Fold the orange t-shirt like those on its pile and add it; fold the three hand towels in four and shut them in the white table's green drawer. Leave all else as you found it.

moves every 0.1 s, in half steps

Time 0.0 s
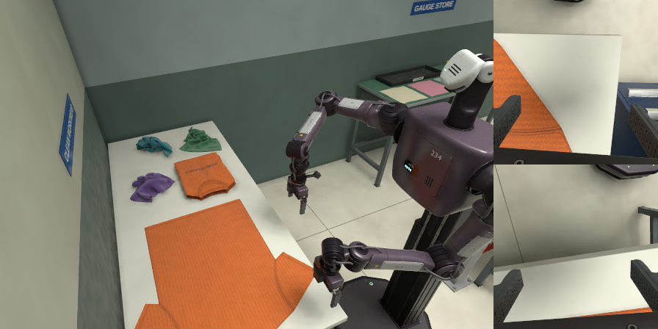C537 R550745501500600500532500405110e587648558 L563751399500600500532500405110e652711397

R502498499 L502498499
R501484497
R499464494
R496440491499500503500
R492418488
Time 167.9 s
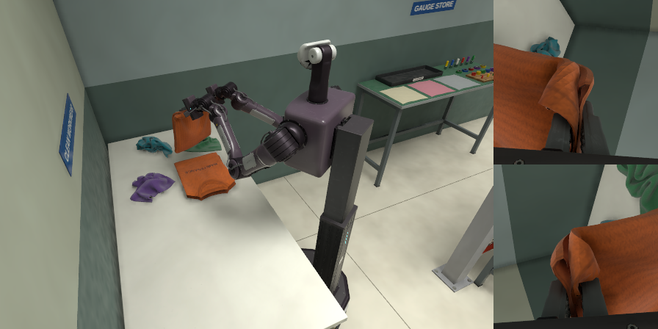C537 R436678639430548553538588472010e551698596 L412678605430547553462412528009e490699512

hold
L499498498
hold
hold
hold
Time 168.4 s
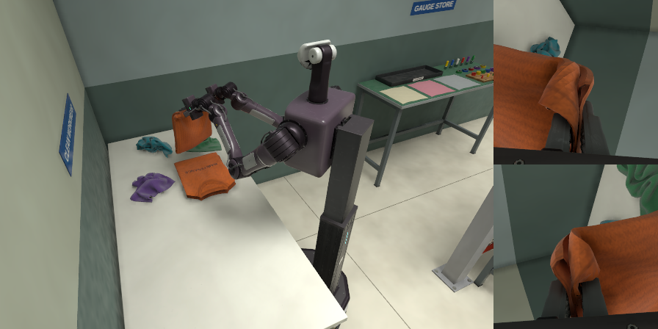C537 R436678639430548553538588472010e551698596 L411678605430547553462412528009e490699512

hold
R504500498500506500500 L497500504500506500500
R502504499500510500500 L492504511500510500500
R502506499500516500500 L488506517500516500497
R502506499500522500500 L484508523499522503500
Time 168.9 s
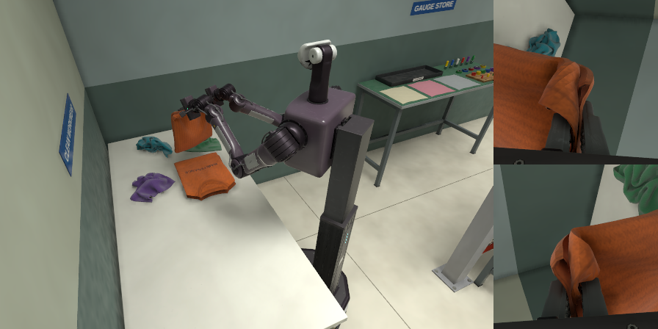C537 R436679639435548559536588468010e550696598 L409679608435548559464412532009e493699515

R504508498500524500500 L482508524501524502500
R504508498500524500500 L482508524500524500497
R503508496501524502500 L482508524500524500500
R504508498500524500500 L482506524501522502500e481472516
R505508497500524500500 L484508523501522502500
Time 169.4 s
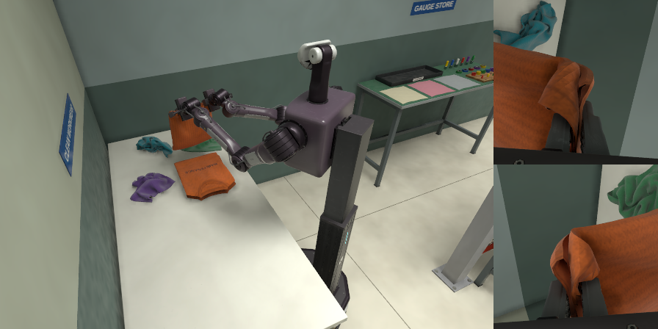C537 R436682639450547573527588462010e546687604 L403682616449547572473412539009e494694521

R505508496498524501500 L483508521500524500497
R505508496498522501500 L484506523500524500500
R505506496500522500500 L483506521501522502500
R505504497501518502500 L487506515501518502500
R505502496501514502500 L493502510500514500500
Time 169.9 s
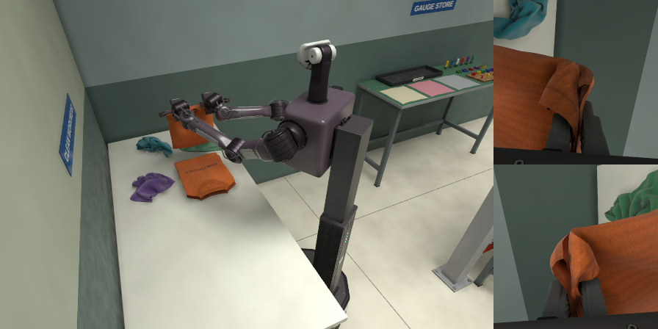C537 R437684638463547580519588457010e539678602 L399685622464547580480412543009e487685524

R505500497500508500500 L500498504
hold
hold
hold
hold
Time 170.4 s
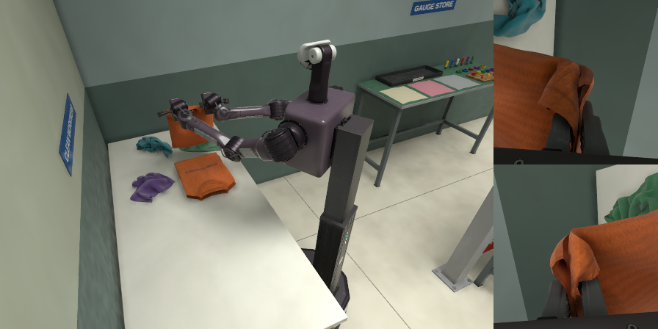C537 R437685638466547581518588457010e537677601 L398685622466547581481412543009e486683524

hold
hold
R506496499
R508496498
hold
L504498498
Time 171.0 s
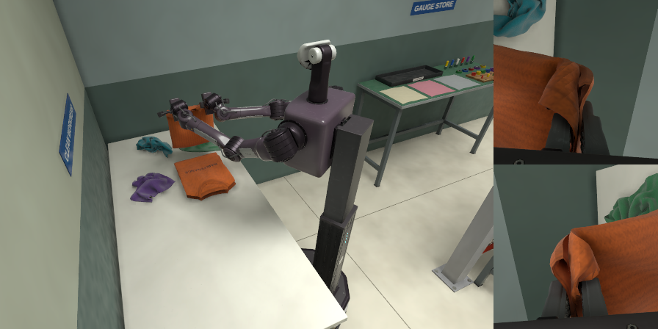C537 R437685638466547581518588457010e538677601 L398685622466547581481412543009e486683524

hold
hold
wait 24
R503506501 L504506498499502503500
R503516501 L503516501
R503528501 L501528502
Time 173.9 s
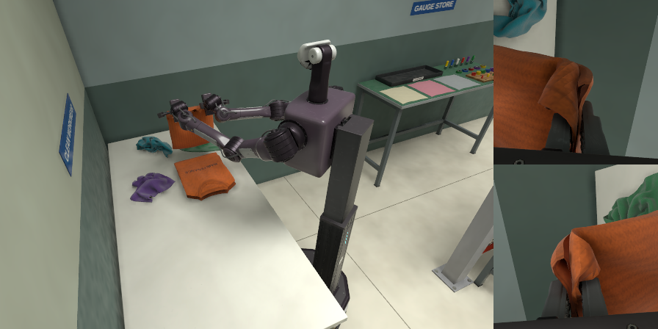C537 R437686639466547581518588457010e538678601 L398686623466547581482412544009e485683524

R502534504 L501536502
R502538504 L503542501
R503538501 L502540499
R504540498 L502538499501500502500
R504540498 L504538498
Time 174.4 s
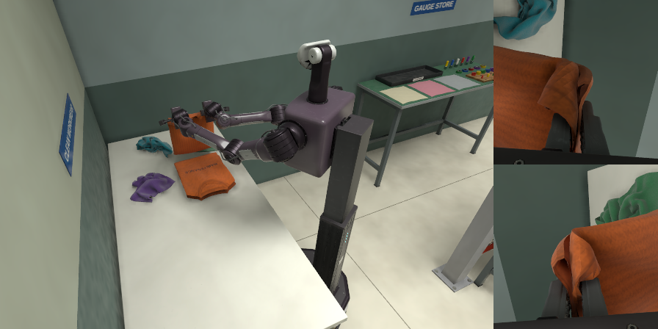C537 R436698640466547582518588457010e539683598 L398698624466547582482412543009e485685522

R505540497 L505540497
R506538495 L506540495
R507534488 L507536488
R511532481 L510532480e509514496
R514528474 L513528472
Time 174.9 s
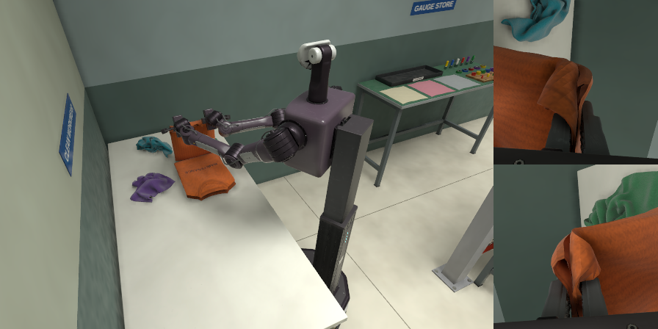C537 R437709637466547581518588457010e541687595 L398709621466547582482412543009e487690520

R517524470 L519524469
R518520467 L518522467
R518520467e500512482 L516520468
R514516474 L514514474
R511508481 L510508480
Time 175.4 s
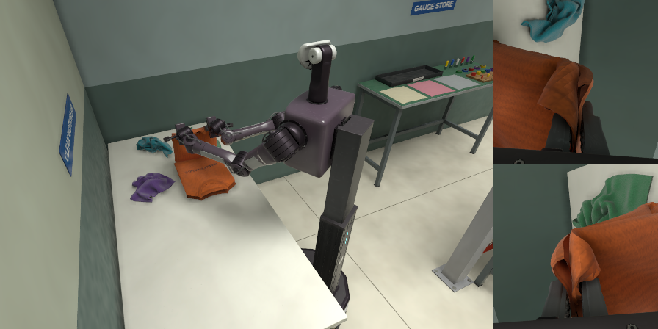C537 R440715629466547581518588457010e542690593 L402715613466547582483412543009e493698516

R508502489 L508502489
hold
hold
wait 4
L504496500
R504496500
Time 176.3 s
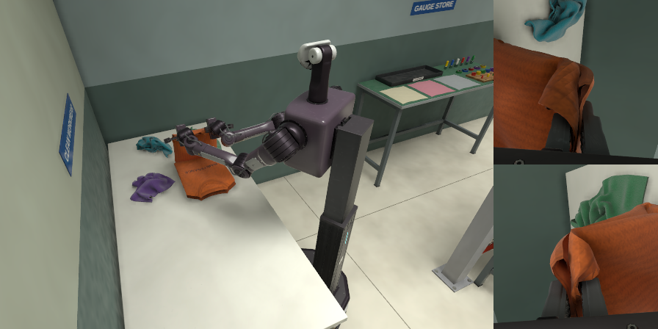C537 R441716628466547581518588457010e542691593 L403716612466547582483412543009e494699516

hold
hold
R504496498
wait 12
Re502496508
Re506488526
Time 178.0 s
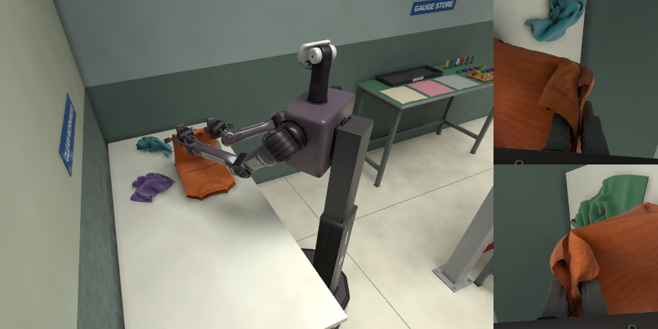C537 R441716628466547582518588457010e542690594 L403716612466547582483412543009e494699516

Re509486533
Re510486531
Re509488529
Re509488524
Re508490521
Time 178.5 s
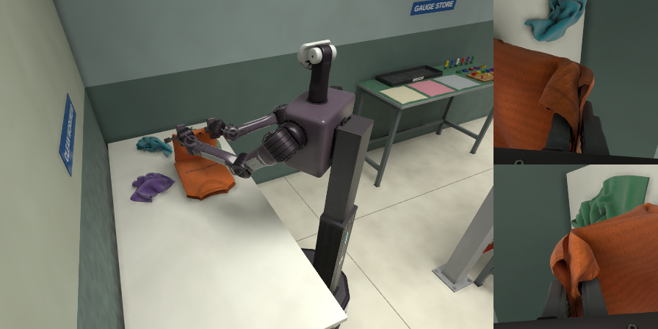C537 R441716628466547582518588457010e545685603 L403716612466547582483412543009e494699516

Re506490517
Re504490514
Re503490512
hold
Re498492505
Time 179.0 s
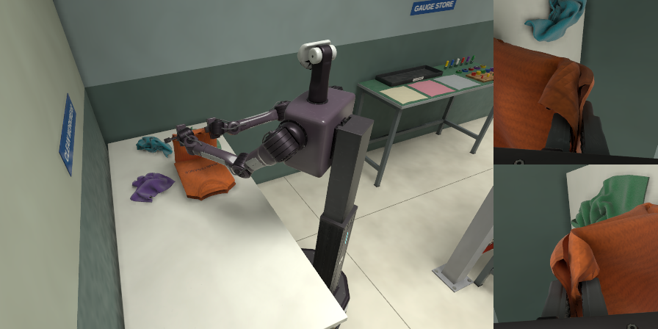C537 R441716628466547581518588457010e546682608 L403716612466547582483412543009e494699516

R504498498 L503498496
R508502489 L506502489
R511512477 L511510477500500500497
R515518466 L517516466
R520524458 L520524458
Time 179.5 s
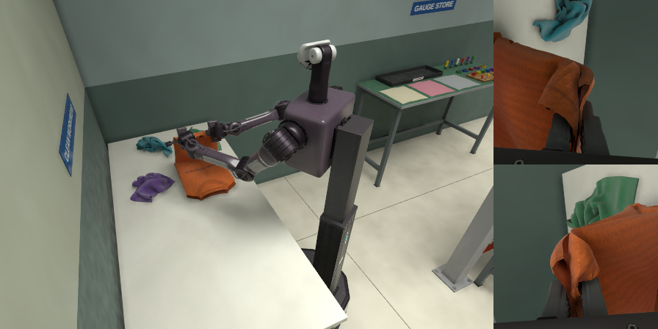C537 R443719623466547582518588457010e547682609 L405719607466547582482412543009e497703514

R523526454 L519528456
R521528455 L519528456e522518485
R520528458 L520528458
R520528458 L520530458e515520475
R522530457 L520530458e508524465
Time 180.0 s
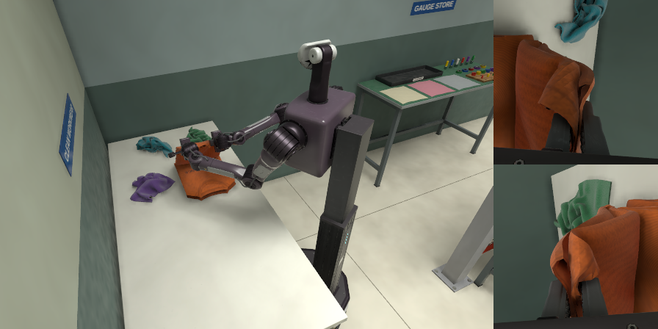C537 R448727612466547582518588457010e547684607 L409727596466547582482412543009e505709508

R522530457 L520530458e509520467
R520530458 L522528457e515516475
R520528458501500502500 L522528457
R521530459 L520530458
R521530459 L519532460503500501500
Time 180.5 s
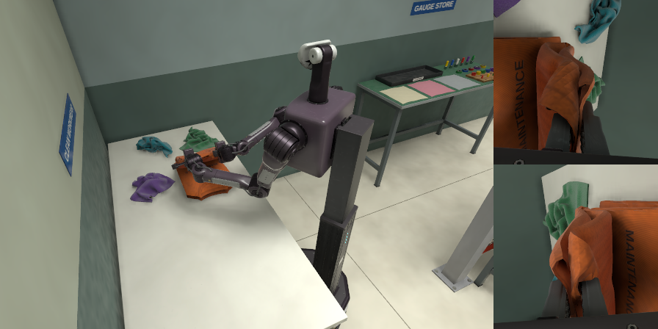C537 R453736599466546582518589457010e545687603 L415736583466546582482411543009e511715500

R519532460 L519532460
R518534458501502502500 L519532460
R519534460 L520534462e515508484
R518534463501500502500 L518536463501502502500e514508487
R519538465 L517538466503502501500
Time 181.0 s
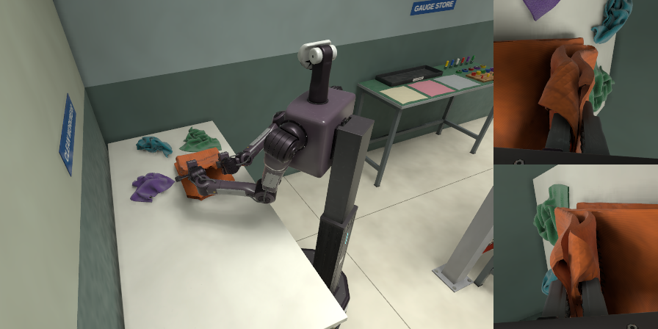C537 R458746588466545582517589458010e543690596 L419746572466545583483411542009e517718495

R517540466503500501500 L515538466503500501500
R516538468 L516540468504500503500
R516540468503500501500 L516542468
R517542470504500503500 L516542468503500501500
R516542473 L513540472504500503500
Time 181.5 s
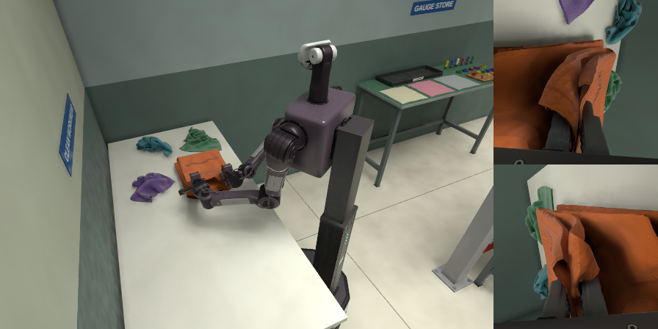C537 R461758580465542584516591461010e542694587 L423758563465542584483409539009e520720489

R512534479501500502500 L512534479
R508524485 L509524487501500502500e499500498
R506512493501500502500 L506512493
hold
hold
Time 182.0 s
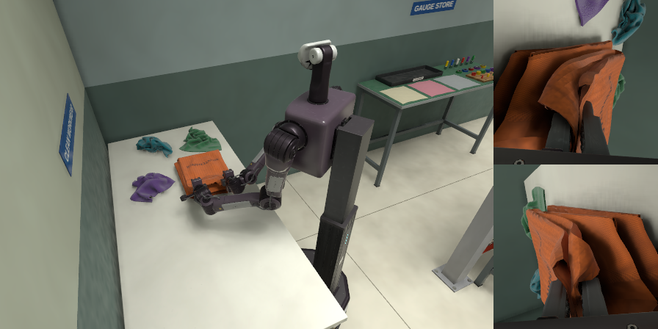C537 R463763577465541584515591462010e542696581 L424763561465541584484409538009e521720487

hold
hold
hold
R503498501
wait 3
R503496501503500501510 L503496501503500501508
R501492502503500501523 L504494503505500502525
R501490502504500503500 L502492504
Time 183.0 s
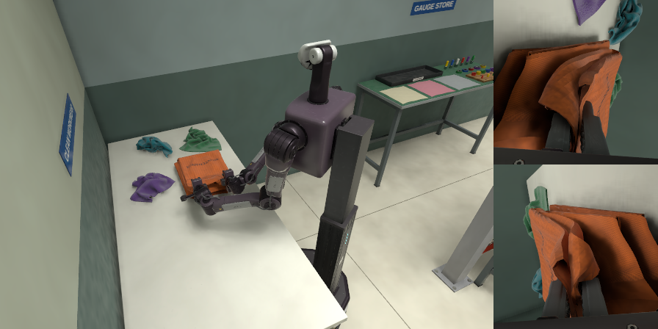C537 R462762577465539585515592464010e542696581 L424762561465539585485408536017e521720487

R502492504504500503500 L502492504504500503500
R501496502503500501500
R503498501 L503496501
hold
hold
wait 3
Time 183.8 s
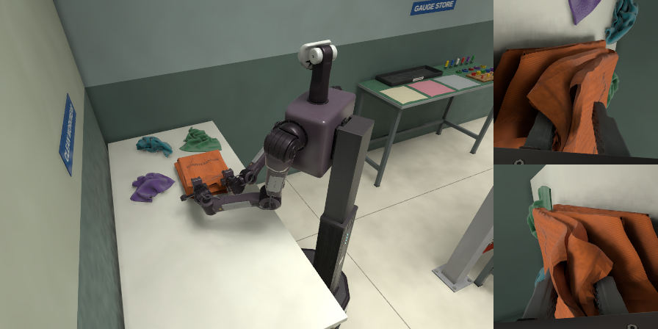C537 R462762578465538586514593465033e541696581 L424762562464537586485407534034e521720487

L503498501
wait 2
B496502500
B485508500
B472515500
L507494490 B461521500
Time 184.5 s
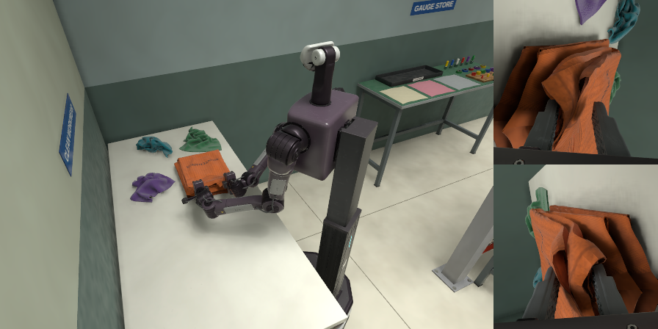C537 R466762570465538585515593465033e544696575 L427762554464538585486407535034e524720481

B457523500
B460522500
B469517500
B483509499
hold
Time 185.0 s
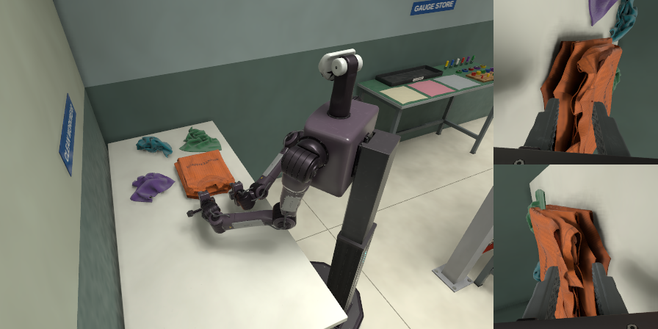C537 R474761551465537586514593466033e553696555 L436761535464537586486407534034e532720462

hold
hold
hold
R506492489
hold
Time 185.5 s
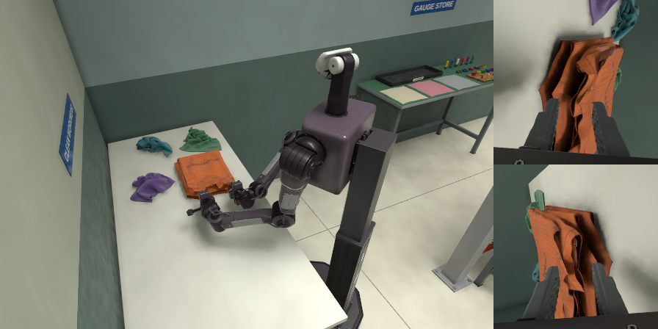C537 R474761553465537586514593465033e553696556 L435761537464537586486407534034e532720463

hold
hold
hold
L503496501
R508494503497500499500 L504482500496504506500
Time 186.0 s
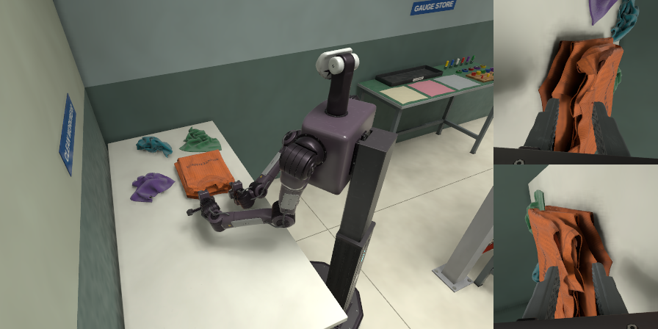C537 R474762553465538586514593465033e553696556 L435762537464537586486407535034e532720463

R512488507495498498500 L508466503493508512500
R517482517494496496500 L510448507489512519500
R521480521492496497500 L511434508486516522500
R522480523491498495500 L511428508483518526500e489500494
R521478521491498495500 L511428508483518526500e486498498
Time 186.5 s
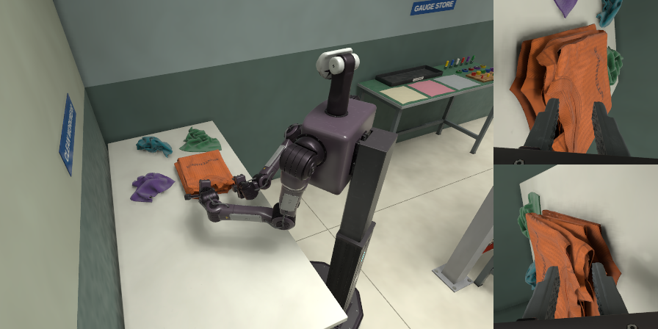C537 R478757558464545581519589459033e556694568 L437745539468542585510412547034e533721460

R523478520491496495500 L511428508485518525500e480498496
R523478520491496495500 L511426508485518525500e472498493
R523476520491496495500 L511426508483518526500e468496493
R523478520491496495500 L511428508483518526500e463494495
R522480523491498495500 L511430508485518525500e457492498
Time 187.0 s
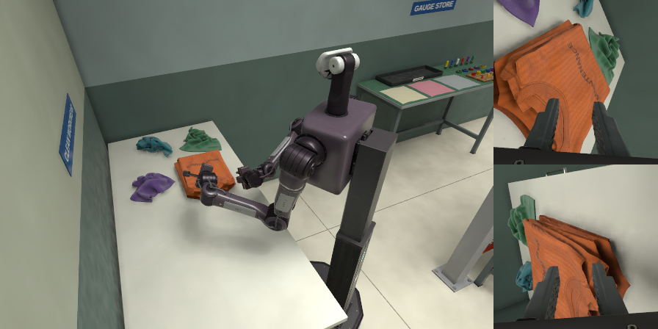C537 R483752562463553576525585453033e564692580 L439728541471547583535424555034e526720458

R522478523491498495500 L511428508485518525500e452490501
R523478520491496495500e544506532 L510428507485518525500e443486496
R523478520491496495500e548510526 L510428507483518526500e427478477
R523480520491496495500e548512522 L510428507483518526500e416470462
R522480518491496495500 L511428506484518523500e410460463
